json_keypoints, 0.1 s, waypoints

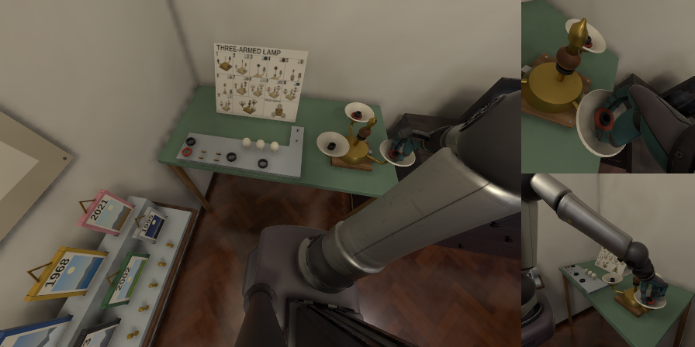R 469 -285 901, 0 -1 -100, 98 -17 1, 40, tips 15 17 125, 24 73 125, 6 73 126, -10 43 56, -22 42 51. Base. Camera 7 162 1427, 49 7 -87, 14 -99 0
{"arm": {"points": [468.4, -283.5, 1020.8, 439.0, -279.8, 900.6, 498.6, -290.3, 901.0], "thumb": [15.4, 17.4, 124.7], "index": [24.1, 72.7, 125.4], "middle": [6.2, 72.9, 125.8], "ring": [-9.8, 43.3, 55.7], "little": [-21.9, 41.6, 50.8]}, "base": [0.0, 0.0, 0.000]}

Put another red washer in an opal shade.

{"arm": {"points": [469.3, -283.0, 1021.6, 436.2, -278.7, 901.6, 501.8, -289.9, 901.6], "thumb": [15.4, 14.4, 124.7], "index": [24.1, 75.7, 125.4], "middle": [7.2, 75.9, 125.8], "ring": [-9.9, 43.5, 55.5], "little": [-21.4, 41.1, 51.7]}, "base": [0.2, 0.0, 0.000]}
